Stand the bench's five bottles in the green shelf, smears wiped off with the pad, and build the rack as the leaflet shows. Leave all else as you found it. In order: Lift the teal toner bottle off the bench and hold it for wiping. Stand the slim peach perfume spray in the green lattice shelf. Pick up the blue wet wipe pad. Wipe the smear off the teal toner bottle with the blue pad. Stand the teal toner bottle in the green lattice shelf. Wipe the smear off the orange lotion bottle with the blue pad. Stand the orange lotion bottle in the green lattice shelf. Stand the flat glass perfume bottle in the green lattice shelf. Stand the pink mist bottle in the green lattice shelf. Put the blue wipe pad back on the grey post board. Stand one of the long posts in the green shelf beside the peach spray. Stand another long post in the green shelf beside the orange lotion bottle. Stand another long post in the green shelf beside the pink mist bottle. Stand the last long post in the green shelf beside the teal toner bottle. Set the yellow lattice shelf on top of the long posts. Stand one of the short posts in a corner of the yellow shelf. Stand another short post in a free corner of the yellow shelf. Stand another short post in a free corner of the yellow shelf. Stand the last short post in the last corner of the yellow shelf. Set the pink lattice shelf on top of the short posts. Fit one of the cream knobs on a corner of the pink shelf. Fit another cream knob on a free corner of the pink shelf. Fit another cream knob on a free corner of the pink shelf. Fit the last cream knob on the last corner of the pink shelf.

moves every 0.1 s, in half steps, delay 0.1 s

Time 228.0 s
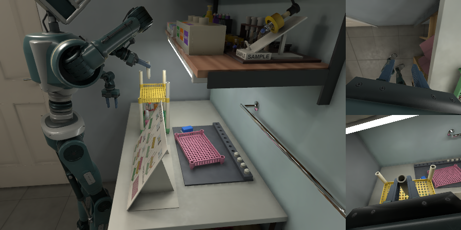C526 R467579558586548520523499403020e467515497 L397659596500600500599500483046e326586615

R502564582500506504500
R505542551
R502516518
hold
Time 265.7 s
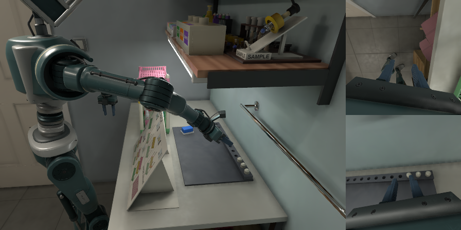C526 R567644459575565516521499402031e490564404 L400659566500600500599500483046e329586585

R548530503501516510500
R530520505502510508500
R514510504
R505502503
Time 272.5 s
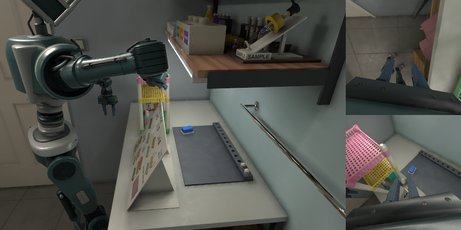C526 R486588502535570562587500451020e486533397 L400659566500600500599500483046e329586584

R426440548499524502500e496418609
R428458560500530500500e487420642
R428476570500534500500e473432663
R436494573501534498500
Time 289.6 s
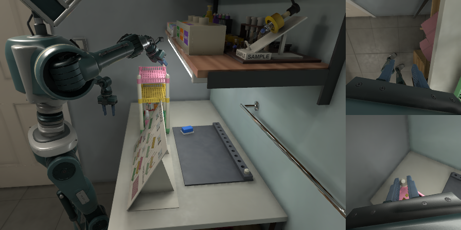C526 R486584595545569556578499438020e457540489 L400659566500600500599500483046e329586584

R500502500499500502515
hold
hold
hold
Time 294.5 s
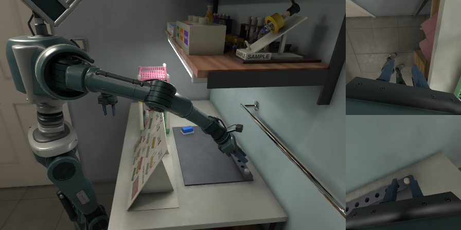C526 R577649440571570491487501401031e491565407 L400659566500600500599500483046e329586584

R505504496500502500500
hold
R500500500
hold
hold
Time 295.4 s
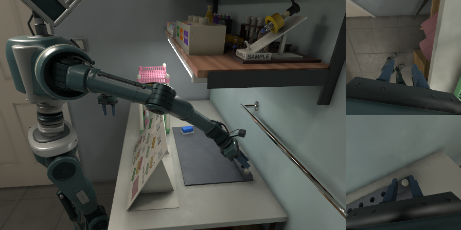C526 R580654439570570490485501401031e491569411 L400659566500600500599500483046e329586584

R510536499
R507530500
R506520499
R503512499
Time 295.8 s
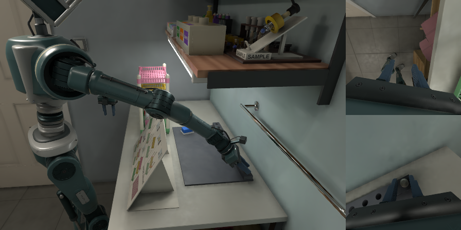C526 R581662439570570490485500401031e490576417 L400659566500600500599500483046e329586584

R500506500
hold
hold
R500500500500500500469
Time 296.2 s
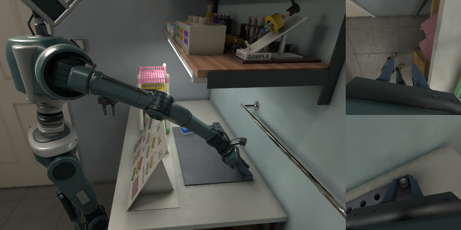C526 R582663439570570490485501401031e489578419 L400659566500600500599500483046e329586584

hold
hold
hold
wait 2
R500492500
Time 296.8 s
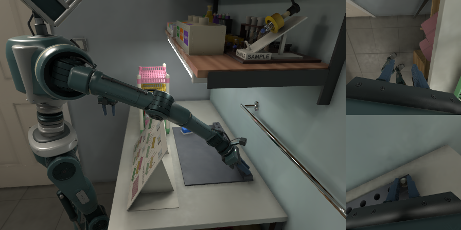C526 R582663439571570490485501401020e489578419 L400659566500600500599500483046e329586584

R500482500
R501468498
R498456503498498499500
R481440526500486493500
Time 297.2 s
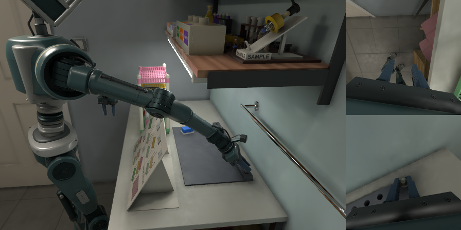C526 R582658439571570490485500401020e490575416 L400659566500600500599500483046e329586584

R463428550501474487500
R453422565501468484500
R453422569499466483500e491458447
R452424571498466482500e491462459
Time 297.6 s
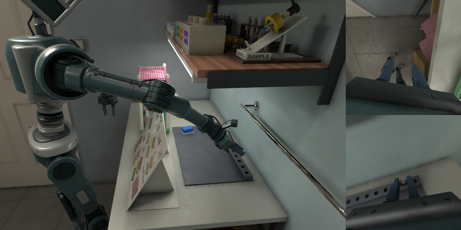C526 R572640451579561506507501400020e489562401 L400659566500600500599500483046e329586584

R450430570496466483500
R449436572494466487500
R447440571494464487500
R446444572493464488500
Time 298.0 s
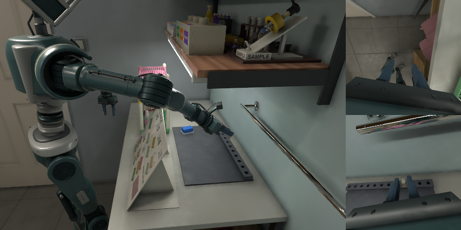C526 R561625466581553525532495405020e488556395 L400659566500600500599500483046e329586584

R442448572494464491500
R436452570493464493500
R431456567491464492500
R424458565490464493500e500476500 Le502500501
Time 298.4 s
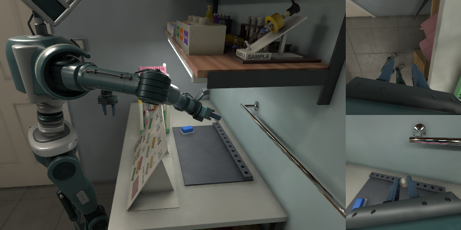C526 R549616479577550541553488416020e487553393 L400659566500600500599500483046e329586584

R418460561491466496500e498474499
R409460556491466496500e498474496
R404462550491464496500e494488487
R402460544489464498500e495486490
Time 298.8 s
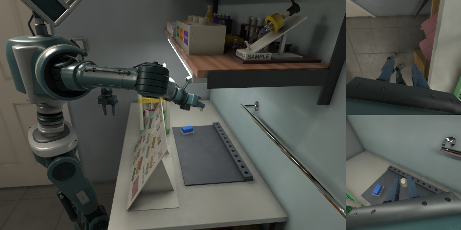C526 R530606491566550556572480433020e486549392 L400659566500600500599500483046e329586585

R400464540489466498500
R402458541489466498500
R403460540488464497500
R403456540488464497500
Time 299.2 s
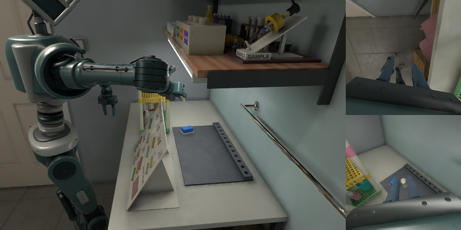C526 R509598500551554567586473456020e486545392 L400659566500600500599500483046e329585584

R405454541489464498500
R410450544488466500500e501440536
R414446549488466500500
R419442555490468501500
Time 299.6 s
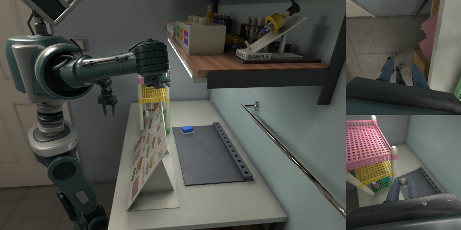C526 R489588508534560573593469482020e486535397 L400659566500600500599500483046e329586584

R426440559492472502500
R433442566492476505500
R440446575494482506500
R445452586496488507500
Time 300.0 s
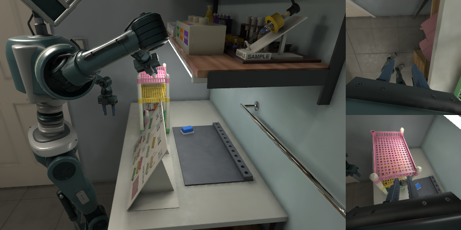C526 R473576521519565574595470503020e484519410 L400659566500600500599500483046e329586585

R450462592497492508500
R457474596498496511500e480472597
R459484600500502512500e480484601
R463492602501506513500e479498603
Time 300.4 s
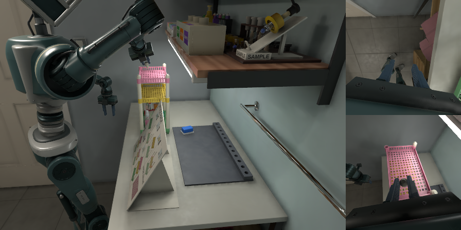C526 R462569544510568572597477508020e479509436 L400659566500600500599500483046e329586585

R466500604503508514500e477508602
R470508605502512516500e473516601
R473514604502514516500e468524601
R474518602500516514500
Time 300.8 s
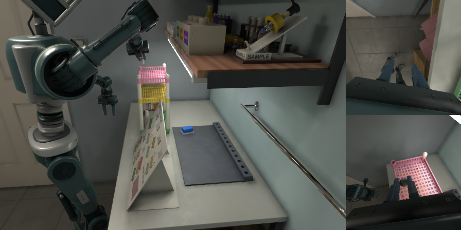C526 R455570563508569572599486501020e475511452 L400659566500600500599500483046e329586585

R475522601501516513500
R479524591501516513500
R484522576501516510500
R491516554500512507500
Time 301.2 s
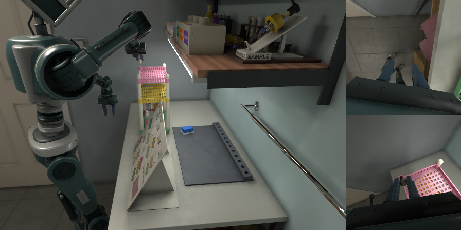C526 R449574584509570571599497490020e467519472 L400659566500600500599500483046e329586585

R494512534501508506500
R499506516
Re492496505
hold
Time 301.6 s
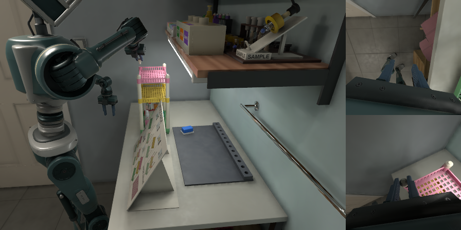C526 R448576591510570570599500486020e462524480 L400659566500600500599500483046e329586585

hold
R502514501
R502524501
R502526501
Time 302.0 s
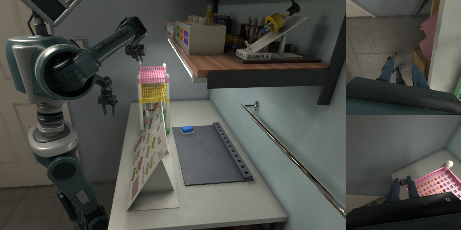C526 R448578591511570570599500485020e461524480 L400659566500600500599500483046e329586585

R501520498
R501518498
R500520500
R500526500
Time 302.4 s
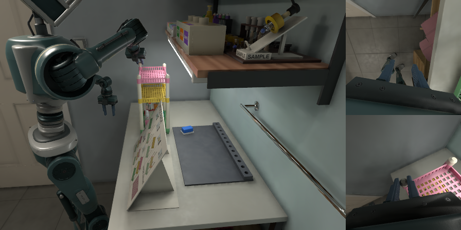C526 R448582591510570571599500486020e462526481 L400659566500600500599500483046e329586585

R500530500
R503532499
R502532501
R503528499
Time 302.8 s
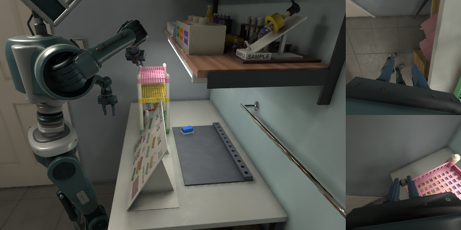C526 R448584591510569572599500486020e462527481 L400659566500600500599500483046e329586585

hold
hold
R502516501
R502506501
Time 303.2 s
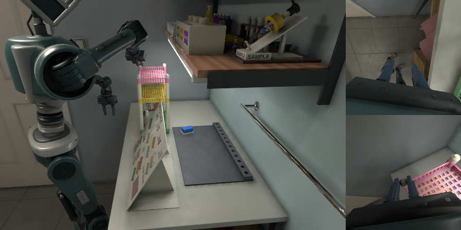C526 R448584591510568572599500486020e463527481 L400659566500600500599500483046e329586585

R502502501
R503502499496500500515
R503502499498500499500
R500500500
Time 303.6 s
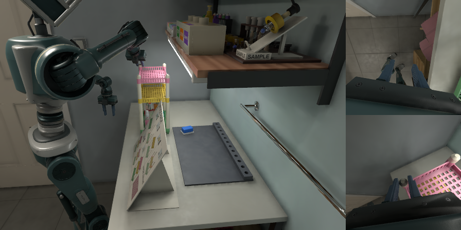C526 R449585591510570570599500486033e462528481 L400659566500600500599500483046e329586585

hold
hold
hold
hold
R499484497
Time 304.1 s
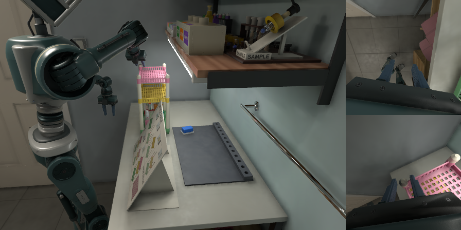C526 R448585591510570570599500486035e462527481 L400659566500600500599500483046e329586585

R498466492e499476490
R497442486e499464483
R494428480500500500540e501460477
R474424471500500500540e497452472
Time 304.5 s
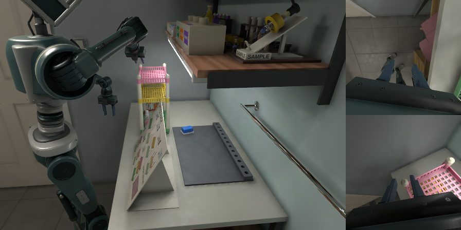C526 R448578589511570570599499486035e462523479 L400659566500600500599500483046e329586585

R449430460500500500540e490444472
R438430455e483440470
R437430454
R438432455
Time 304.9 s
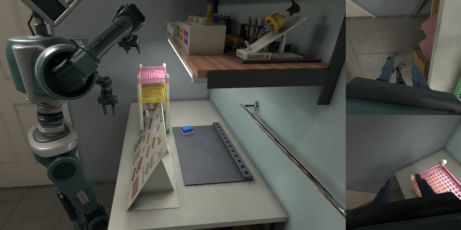C526 R439562581511570571599499486067e460511473 L400659566500600500599500483046e329586585

R441438459
R462460473
R487486491
hold
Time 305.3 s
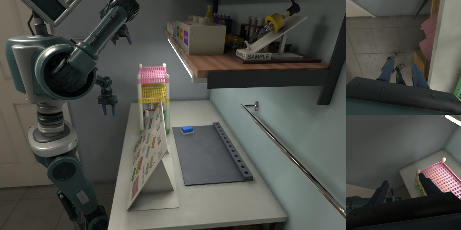C526 R428550572511570570599499485080e457503467 L400659566500600500599500483046e329586585

hold
hold
hold
hold
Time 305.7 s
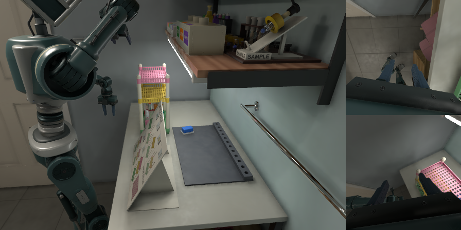C526 R428550573511570570599499485080e457503468 L400659566500600500599500483046e329586585

hold
hold
hold
hold
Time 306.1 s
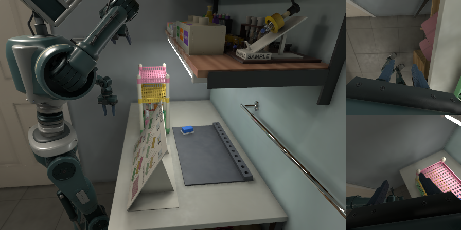C526 R428550573511570570599499485080e457503468 L400659566500600500599500483046e329586585

hold
hold
hold
hold
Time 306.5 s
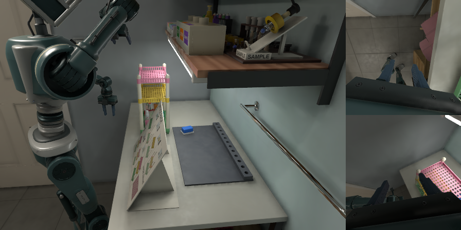C526 R428550573511570570599499485080e457503468 L400659566500600500599500483046e329586585

done
